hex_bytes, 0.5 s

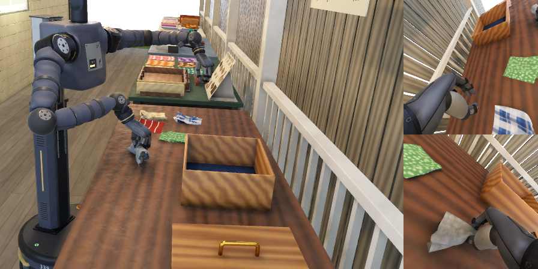R -203 646 1594, -5 100 0, 100 5 -3, 0, tips 14 37 124, 24 50 125, 6 51 125, -10 43 56, -22 42 51. L 36 446 2098, -1 100 0, -63 -1 78, 21, tips 16 -29 124, 23 -65 125, 7 -65 125, -10 -40 66, -21 -39 60. Base. Camera 686, 3 33 94, 100 -8 0

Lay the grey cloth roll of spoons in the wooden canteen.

8057F8762800800800FFF80984F7DF7F37E47F57FC7D57EA800800800800800800800800800800800800C7B800800800800800800800800800800800800800800800800800800
